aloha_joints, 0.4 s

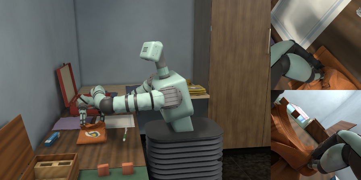R joints 60 29 -17 71 126 -94 -37, 595 -69 73, -1 47 -88, 0 88 47, 0, tips 10 32 104, 18 41 105, 4 44 107. L joints 98 19 -70 80 115 -100 21, 478 -79 73, -1 47 -88, 0 88 47, 0, tips 12 -31 105, 18 -42 105, 5 -41 105. Torso joints 147. Base. Camera 332 1393 625, -5 -97 -23, -100 6 -3
[1.707, 0.337, -1.219, 1.400, 2.007, -1.738, 0.365, 0.00, 0.012, -0.031, 0.105, 0.018, -0.042, 0.105, 0.005, -0.041, 0.105, 1.042, 0.506, -0.288, 1.240, 2.193, -1.635, -0.639, 0.00, 0.010, 0.032, 0.104, 0.018, 0.041, 0.105, 0.004, 0.044, 0.107, 0.147, 0.000, 0.000, 0.000]

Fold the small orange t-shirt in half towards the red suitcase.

[1.681, 0.270, -1.258, 1.328, 1.950, -1.722, 0.348, 0.00, 0.017, -0.067, 0.086, 0.015, -0.018, 0.093, 0.004, -0.032, 0.099, 0.991, 0.481, -0.258, 1.186, 2.203, -1.631, -0.742, 0.00, 0.017, 0.066, 0.085, 0.015, 0.020, 0.093, 0.004, 0.030, 0.098, 0.147, 0.000, 0.000, 0.000]
